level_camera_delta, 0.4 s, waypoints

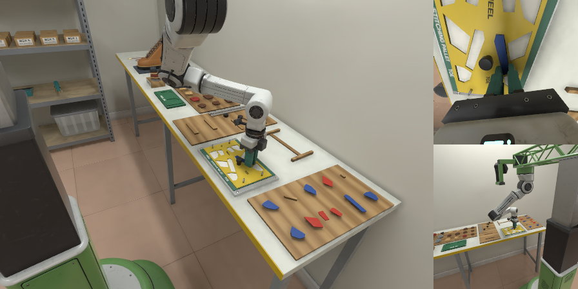R 153 569 718, 0 100 0, 66 0 75, 15. Base. Camera 1450, 3 57 82, 100 -5 0

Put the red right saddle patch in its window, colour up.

R500498500500500500515 B500500500
